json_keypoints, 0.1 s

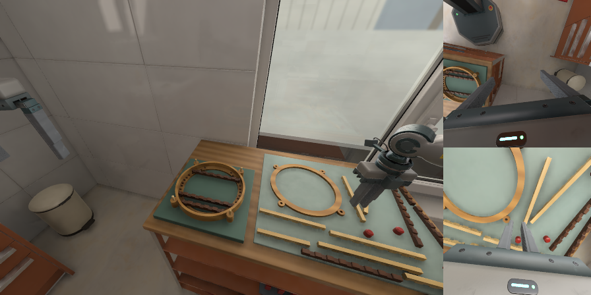R 448 -505 74, 0 1 -100, -17 -99 -1, 21. L 474 424 320, 0 0 -100, 0 100 0, 128. Base. Camera 141 -7 560, 80 -6 -59, -7 -100 0
{"right": {"points": [447.6, -506.0, 194.1, 451.5, -484.8, 74.2, 444.5, -525.6, 74.0]}, "left": {"points": [474.2, 424.2, 440.0, 473.9, 498.2, 320.0, 474.0, 350.2, 320.0]}, "base": [0.0, 0.0, 0.000]}

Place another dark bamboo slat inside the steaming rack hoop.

{"right": {"points": [436.5, -580.0, 191.2, 444.5, -561.1, 71.1, 428.9, -599.5, 71.2]}, "left": {"points": [474.1, 424.3, 439.9, 474.0, 498.4, 320.0, 474.0, 350.4, 319.8]}, "base": [-0.2, -0.2, 0.000]}
